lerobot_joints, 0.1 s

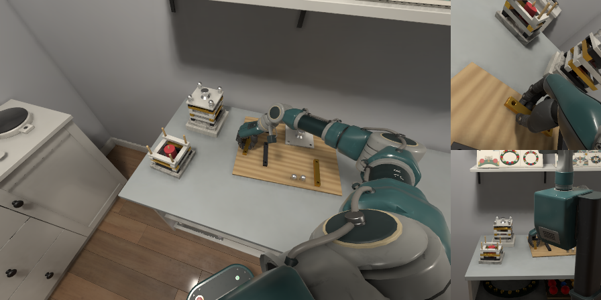R joints 34 63 -52 79 101 -48 -56, 521 -335 26, -1 -1 -100, 63 78 -1, 13, tips 16 31 125, 22 59 126, 4 58 126, -10 40 66, -21 39 60. Torso joints 760. Base. Head -26 54. Camera 119 -38 672, 53 -26 -81, -44 -90 0
{"j1.pos": 34.0, "j2.pos": 62.8, "j3.pos": -51.5, "j4.pos": 79.0, "j5.pos": 100.8, "j6.pos": -47.7, "j7.pos": -55.9, "grip.pos": 14, "thumb_x.pos": 15.5, "thumb_y.pos": 30.6, "thumb_z.pos": 125.2, "index_x.pos": 21.6, "index_y.pos": 59.3, "index_z.pos": 126.3, "middle_x.pos": 3.9, "middle_y.pos": 58.1, "middle_z.pos": 126.0, "ring_x.pos": -10.0, "ring_y.pos": 40.5, "ring_z.pos": 66.4, "little_x.pos": -21.3, "little_y.pos": 39.3, "little_z.pos": 59.9, "t1.pos": 759.9, "forward.pos": 0.0, "left.pos": 0.0, "turn_left.pos": 0.0, "pan.pos": -26.3, "tilt.pos": 53.6}

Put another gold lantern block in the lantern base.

{"j1.pos": 34.0, "j2.pos": 62.8, "j3.pos": -51.5, "j4.pos": 79.0, "j5.pos": 100.8, "j6.pos": -47.7, "j7.pos": -56.0, "grip.pos": 1, "thumb_x.pos": 17.4, "thumb_y.pos": 52.1, "thumb_z.pos": 118.3, "index_x.pos": 21.0, "index_y.pos": 51.9, "index_z.pos": 124.0, "middle_x.pos": 4.4, "middle_y.pos": 51.6, "middle_z.pos": 123.4, "ring_x.pos": -10.2, "ring_y.pos": 40.5, "ring_z.pos": 66.6, "little_x.pos": -21.0, "little_y.pos": 39.3, "little_z.pos": 60.0, "t1.pos": 759.9, "forward.pos": 0.0, "left.pos": 0.0, "turn_left.pos": 0.0, "pan.pos": -26.3, "tilt.pos": 53.6}
